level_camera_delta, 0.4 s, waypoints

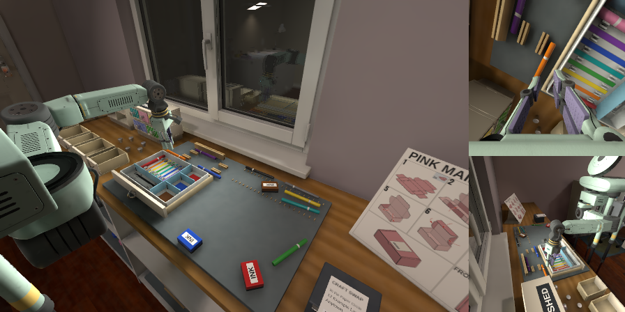R -290 464 833, 3 99 15, -18 16 -97, 24. Base. Camera 563, 0 54 84, 100 0 0

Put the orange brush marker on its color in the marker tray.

R514519527483555507500 B500500500
